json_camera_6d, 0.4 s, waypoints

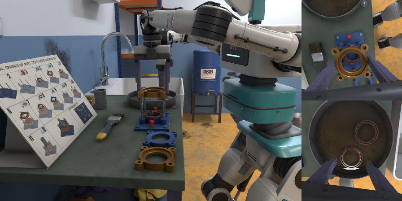R 67 -48 1157, 3 96 27, 27 -27 92, 89. L 9 -38 880, 2 96 26, 99 0 -10, 94. Base. Camera 331, -2 -96 -27
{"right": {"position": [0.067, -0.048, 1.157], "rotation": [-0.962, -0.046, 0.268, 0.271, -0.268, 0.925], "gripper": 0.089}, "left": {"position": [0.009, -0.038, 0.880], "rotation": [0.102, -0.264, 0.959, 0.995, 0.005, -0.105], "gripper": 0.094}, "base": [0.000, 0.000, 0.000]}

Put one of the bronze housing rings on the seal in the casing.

{"right": {"position": [0.067, -0.048, 1.156], "rotation": [-0.962, -0.047, 0.268, 0.271, -0.269, 0.924], "gripper": 0.089}, "left": {"position": [0.009, -0.038, 0.879], "rotation": [0.102, -0.267, 0.958, 0.994, 0.004, -0.105], "gripper": 0.084}, "base": [0.000, 0.000, 0.001]}
